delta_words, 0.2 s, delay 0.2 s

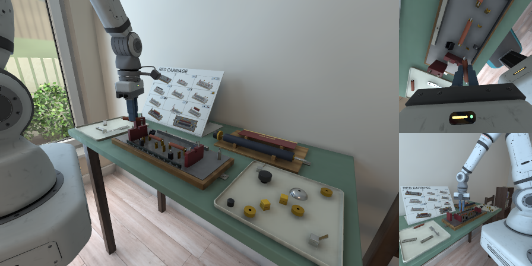R -221 190 609, -1 100 0, -8 0 -100, 11. Base. Camera 307, 1 37 93, 100 -4 0

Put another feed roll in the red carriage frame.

R right 56 down 26 near 31 cw 26 tipright 1 close 11
